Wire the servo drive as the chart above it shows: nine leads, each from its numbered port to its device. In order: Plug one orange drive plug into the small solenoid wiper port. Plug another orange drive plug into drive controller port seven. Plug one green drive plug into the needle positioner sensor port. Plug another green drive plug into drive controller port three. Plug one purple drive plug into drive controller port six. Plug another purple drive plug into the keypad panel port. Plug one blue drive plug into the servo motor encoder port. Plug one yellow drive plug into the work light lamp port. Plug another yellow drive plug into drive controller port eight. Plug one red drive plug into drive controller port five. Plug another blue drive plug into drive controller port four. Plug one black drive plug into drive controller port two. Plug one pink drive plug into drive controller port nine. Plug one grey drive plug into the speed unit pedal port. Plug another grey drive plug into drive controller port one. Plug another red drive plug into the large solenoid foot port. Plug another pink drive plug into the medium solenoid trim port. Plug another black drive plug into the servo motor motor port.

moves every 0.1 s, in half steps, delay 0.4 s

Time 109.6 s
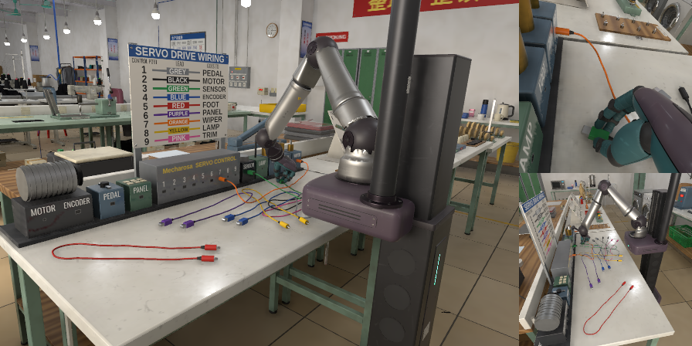C515 R524605601486593535593500537010t515534624i525558625m507559625r490541559l479540553e547486542

R491442484500498500500t503521492i498488496m500490495
R475418464500494500500t501515495i499494498m500490495r499501499
R454416436500490500500t497510496i500501500m500487494
R431434408500486500500t496509497i499500500
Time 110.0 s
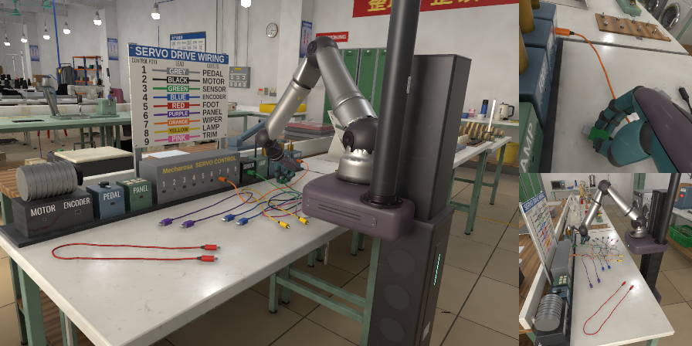C515 R524605601486593535593500537010t515534624i524559625m505559625r490542556l478541551e547485542

R415460384500484500500t496511496i499498499m500486493
R409482373500482500500t496515494i499496499
R404492369500480500500t496518492i500495498m500485492
R405496367500480500500t496515494i500497499m500486493
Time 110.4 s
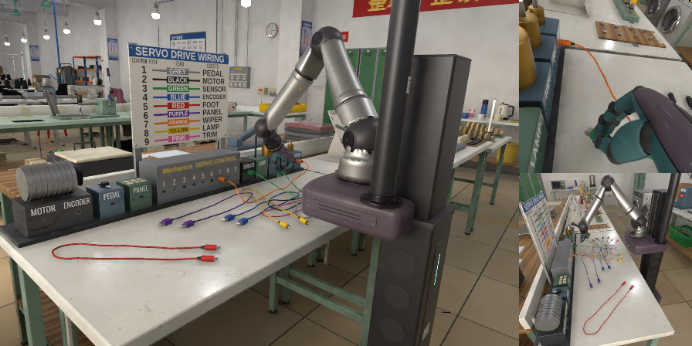C515 R521594597485593535592500540001t519539623i523551623m505561626r490543556l478541551e549478535

R405498367500480500500t495509497i500500499m500489495
R405500367500480500500t494509497
R403500366498480499500t493506498i500502501m501491496e444514478
R403500366498480499500t494504498i501503501m501492496
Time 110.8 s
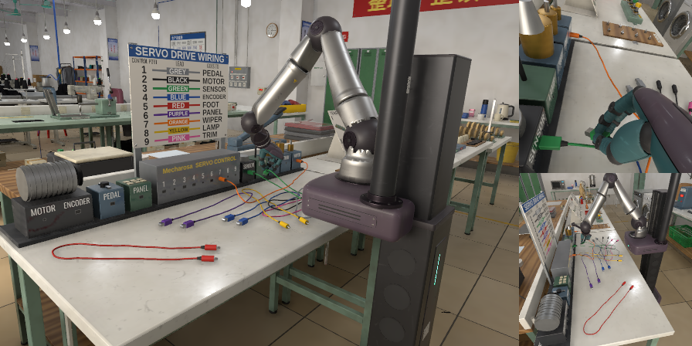C515 R506589577482593533587500549002t518538623i522550623m505560626r489543556l478541551e544474527

R404498369498480499500
R405500367499478502500t499506498m499492497
R407502372499480502500t501509498
R411506378499480502500t503511497i499499500m499492496
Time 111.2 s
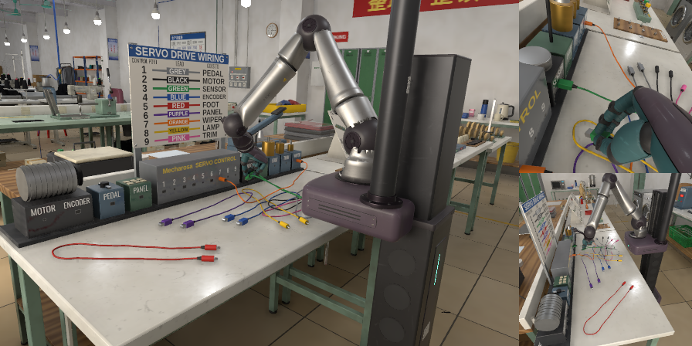C515 R490589555479593531581499558004t516537624i522551622m506561626r489543556l478541551e535474522

R422510393500484500500m500491496
R437516410500486500500i500498500m500490495
R457514435500490500500t501509497i500499500
R475510464499494502500
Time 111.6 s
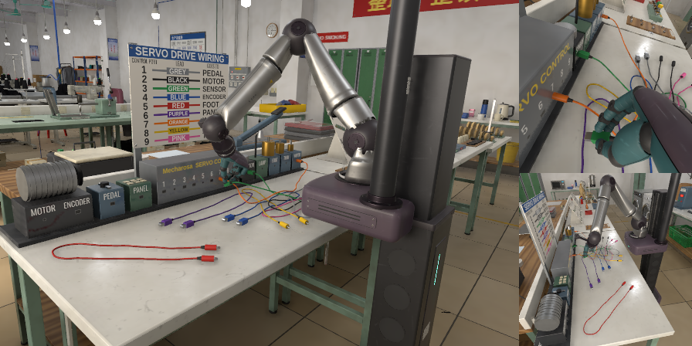C515 R474589533475593528574499568008t512534624i523553623m506561626r489543556l478541551e525478517

hold
hold
hold
hold
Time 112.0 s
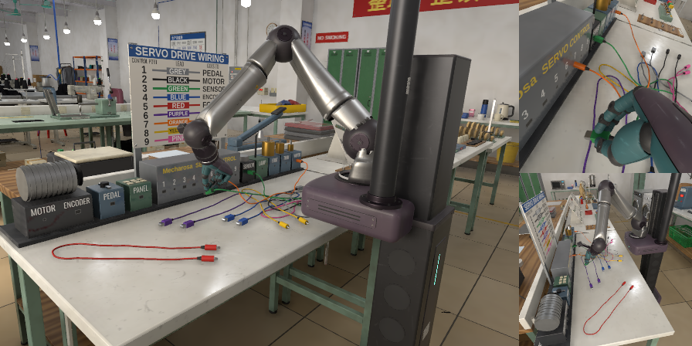C515 R461591516473593526567499574006t514535624i523552623m507561626r489543556l478541551e513484511

R505492498502484501500
R507486494501466503500
R510482491502444505500
R511482489503430508500
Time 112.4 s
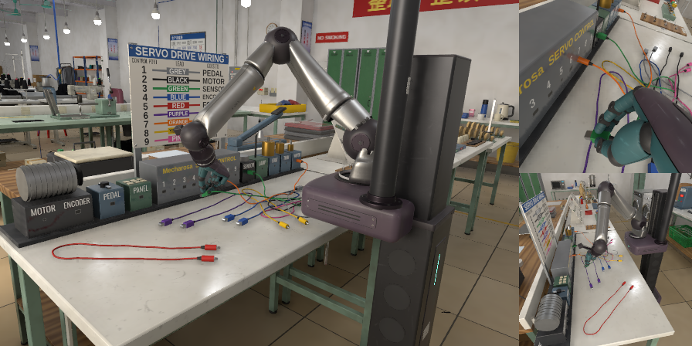C515 R460592515472593525567500574006t514535624i522552623m507561626r489543556l478541551e513484511

R513486490503420508500
R512492487503416508500t501510497i500499500m499490496
R512496487501414509500t502513496i500498499m498488495
R512500487501414509500t502516495i500497499m498487494e565468515
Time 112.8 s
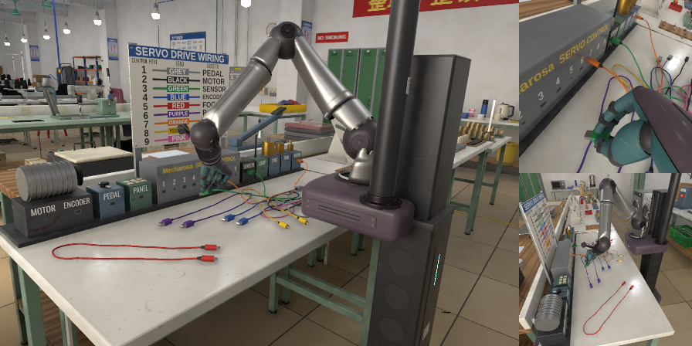C515 R461590514464592518546500589006t514535624i522552623m507561625r489543556l478541551e519479510

R513504490499416508500t501518494i499497499m499487494e561478525
R511510489499420508500t499519493i499497499m500485493e552490536
R510522491497428507500t498518492i499496498m500484492e536508551
R510534491498438506500t497518493e523526567
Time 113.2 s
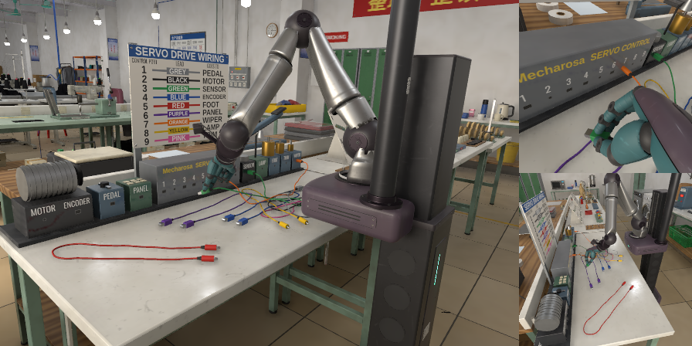C515 R461589512456590502505500600004t516536624i522550623m506560625r489543556l478541551e527473510

R509542493496446505500t497516494i500497499m499486494e512540578
R507544494496456505500e507548580
R503540497499470504500t496515494i500499500m498487494e499548568
R503538499t496514495e487546553
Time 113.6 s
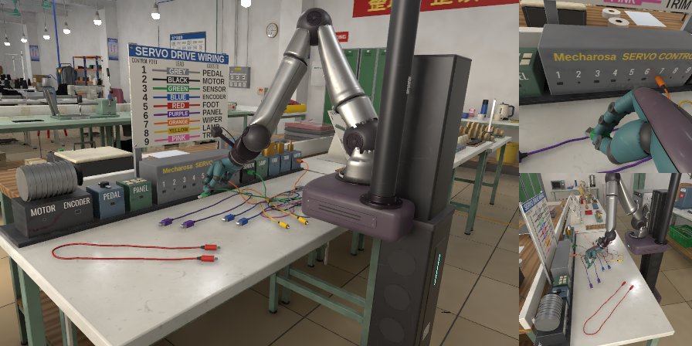C515 R463591509456588482462500592002t518537624i522549622m507560625r489543556l478541551e536471515

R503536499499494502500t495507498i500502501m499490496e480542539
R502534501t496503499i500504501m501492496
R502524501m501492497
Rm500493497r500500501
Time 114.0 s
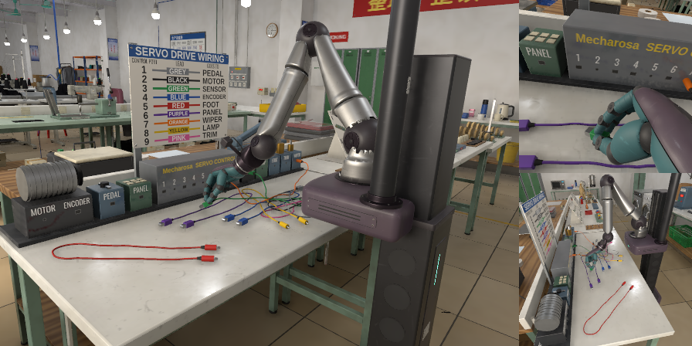C515 R464598508460587471441500581002t517537624i523549623m506560626r489543556l478541551e537477527

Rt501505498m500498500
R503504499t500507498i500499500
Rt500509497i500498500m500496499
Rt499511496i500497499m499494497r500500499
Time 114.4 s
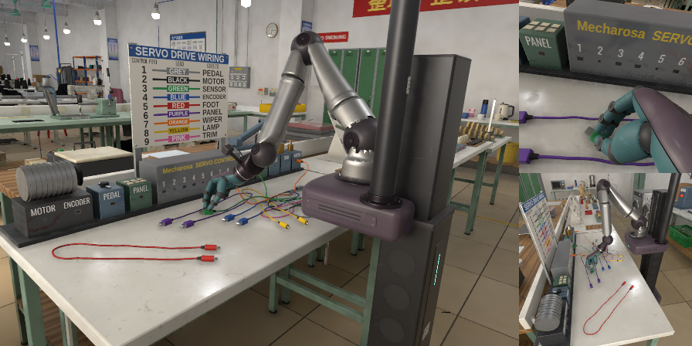C515 R463603508460587470440500580002t515538624i523552624m507556624r489543556l478541551e534483533

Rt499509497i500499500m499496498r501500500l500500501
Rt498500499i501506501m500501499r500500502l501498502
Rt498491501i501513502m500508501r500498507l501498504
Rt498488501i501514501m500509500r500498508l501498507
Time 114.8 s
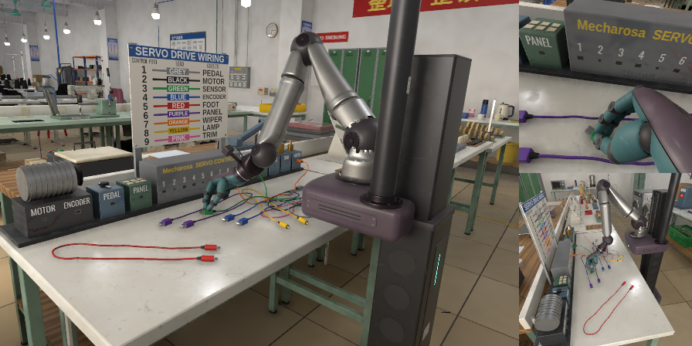C515 R464603508460587470440500580000t517539623i523551623m506557625r490543556l478541551e534484533

Rt497487502m500508501
Rt497490501r500499503
Rt497493500r500500502
Rr500500501l500500501
R503488499t498499500
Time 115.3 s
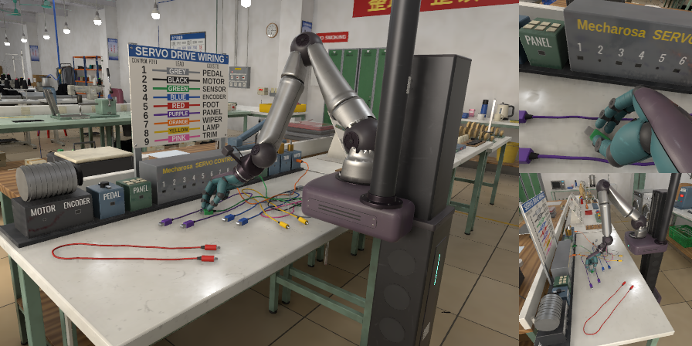C515 R463604508460587470440500580019t517531624i524564625m506565625r490541564l479539557e534484533

R504466501503500497500t500503500
R509454506512500487500t501504500
R519454512523500470500
R522464515529500460500t501502500
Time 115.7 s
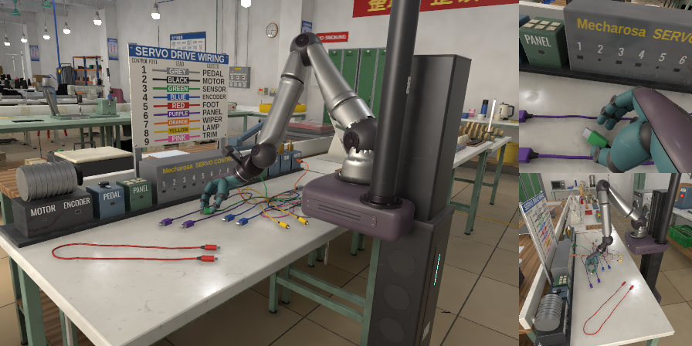C515 R464604508460587470440500580029t514523624i524567625m506567625r490540566l479539559e534484533

R522468515532500459500
R515476510523500468500
R510484506514500480500
hold
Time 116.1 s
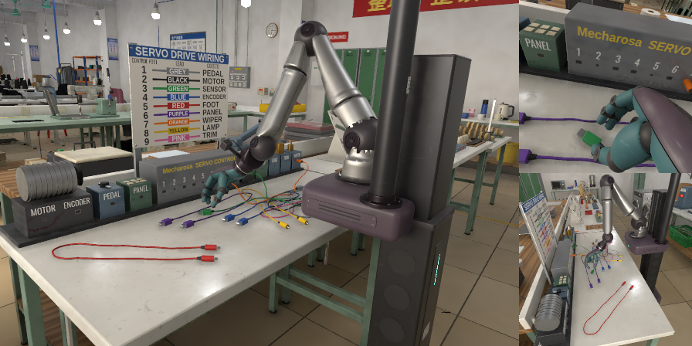C515 R465599509466591475440500580026t514526624i524567625m506567625r490540566l479539560e536475523

R504496501
hold
hold
hold
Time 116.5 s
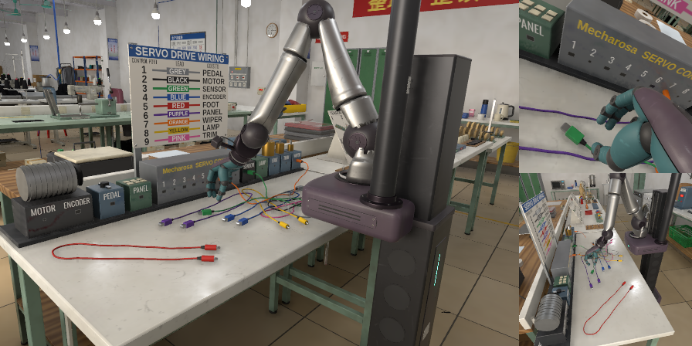C515 R469595512485598489440500580025t515527624i524567625m506567625r490540566l479539560e535467504

R492512488499514504500
R479526477498526506500
R471540469498534506500
R473546472498534506500
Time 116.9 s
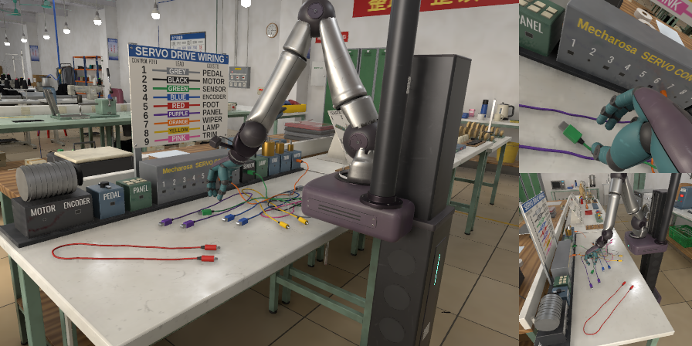C515 R469595512486599490440500580025t515527624i524567625m506567625r490540566l479539560e535466504

R480544479499524504500
R490538487
R499526493
R501512498
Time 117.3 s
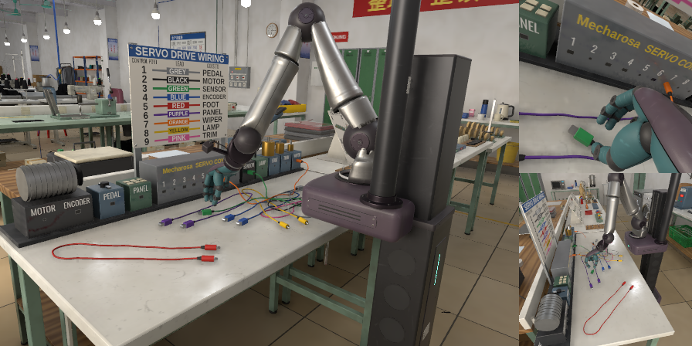C515 R465599509483598491451500587025t515527624i524567625m506567625r490540566l479539560e529470504

hold
Rt500505500i500495500m500495500
Ri500491500
Ri500496500m500495500
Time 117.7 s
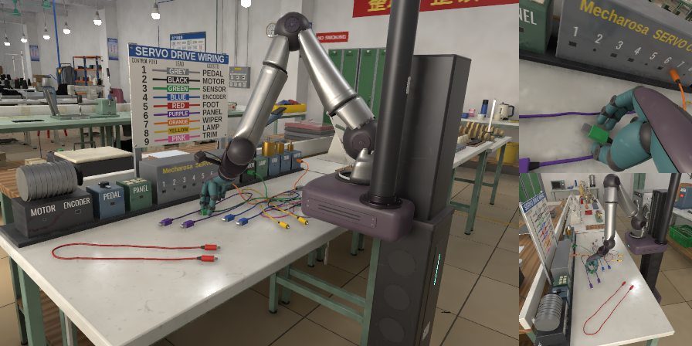C515 R463605506481598492458499591025t515527624i524567625m506567625r490540566l479539560e520476505

Rt500504500i500495500m500495500
Rt500499500i499500500
Rt501506498i499497499m500498499
Rt502522492i498491496m499492496r500500498l500501498
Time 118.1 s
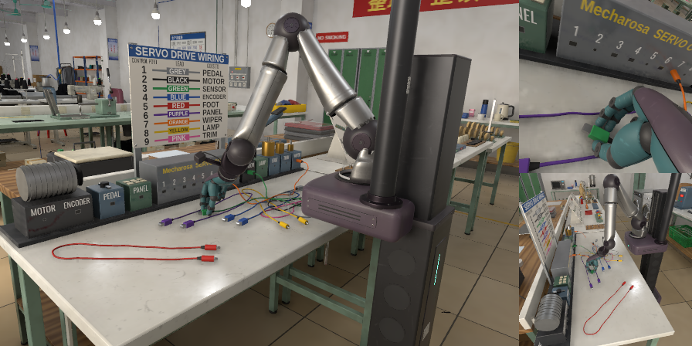C515 R463605506481598492458499591016t515531624i524560625m506562625r490540566l479539560e520476505

Rt504534485i497484494m499487493r500500497l501500497
Rt504531486l501501497
Rt503523490i498487495m500489495r500500497l501501497
Rt503522491m500490495r500500497
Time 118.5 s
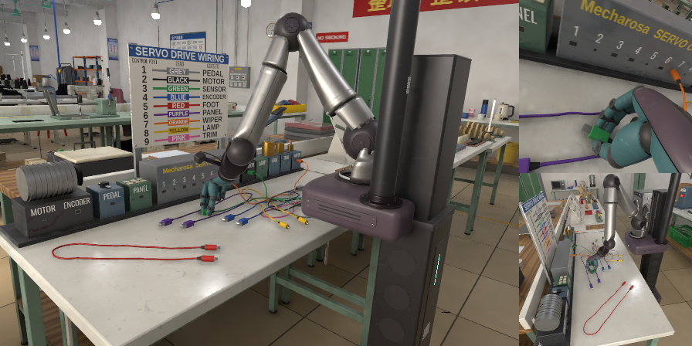C515 R463605506481598492458499591012t515533624i523560625m506560624r490540566l478539559e520476505

Rt502521492i499488496r500500497l500500498
Rt502520492i499489496m499491496r500500497l500500498
Rt502520493l500500498
Rt502519493i498490496r500501497l500501498
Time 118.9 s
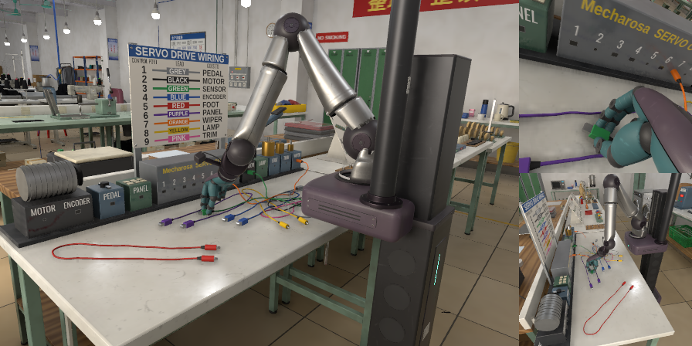C515 R463605506481598492458500591010t515534623i523559625m507560624r490540562l479540555e520476505

Rt502518493m499492496l500501498
hold
R502488501500502500500r499501499l500501499
R502468501t502520492m500491496
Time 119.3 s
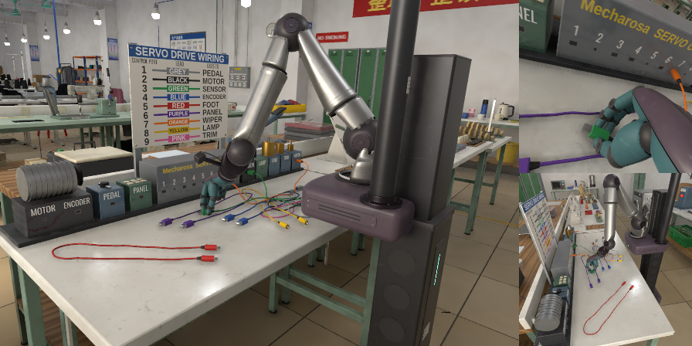C515 R463605506481598492458500591011t515534624i524559625m506560624r490541558l479540553e520476505

R500442504500514500500t502521492i499489496r500501499
R501418509500532500500r500501499
R499416513500552500500
R499432514500566500500t502523491m499490495
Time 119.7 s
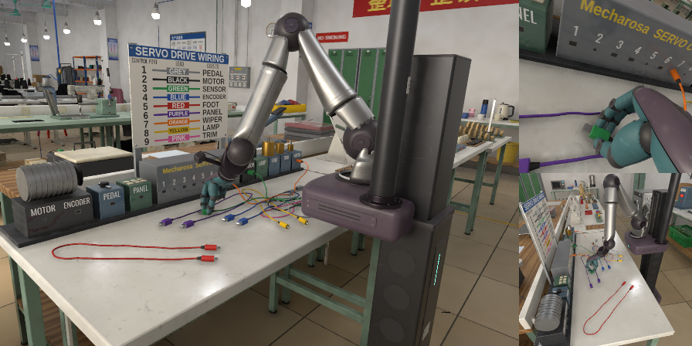C515 R463604506481598492459500591011t515534623i523559625m506560624r490542557l478542551e521475505

R498456516499576497500t503525490i497487495m499488495
R497478518499580497500t503528488i497486494m499487494
R497492518499580497500t504529487i497485494m499486493
R497498518499580497500
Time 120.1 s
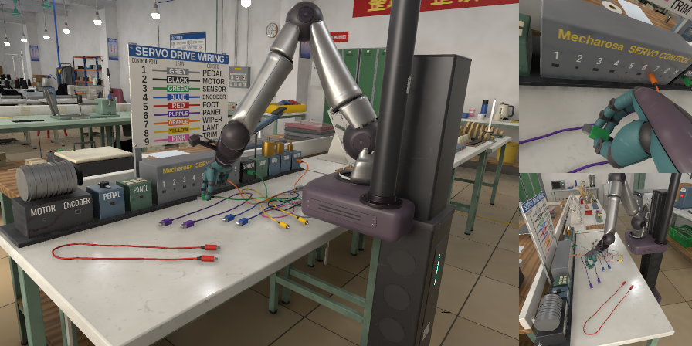C515 R462591509479598497482499598011t515534623i524559625m507560624r490543556l478542551e528469500

R497502518499576497500t504528487
R498506516499570497500t504527488i498486494m498487493
R499512514501560498500
R499514513501550498500t503523491i498488496m499489495
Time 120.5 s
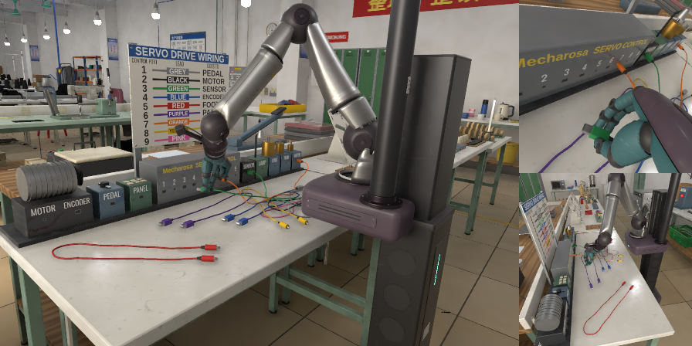C515 R461589512480598505527500596010t515535623i523559625m507560624r490543556l478542551e522473500

R501512509500536500500t502518494i498491497m500492497
R500506506500522500500
Rt502517494
R502500501t503517494
